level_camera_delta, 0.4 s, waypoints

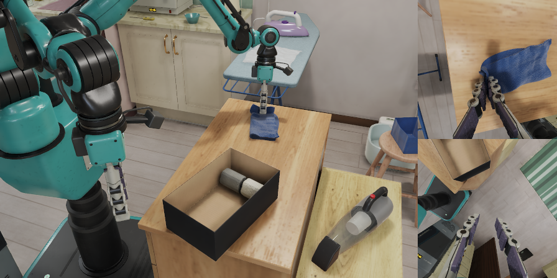R -171 458 477, 0 100 0, 22 0 -97, 39. L 169 693 1172, -4 98 -20, -17 -21 -96, 5. Camera 715, -2 57 82, 100 4 0

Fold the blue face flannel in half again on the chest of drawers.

R501500500 L500490499500500500495
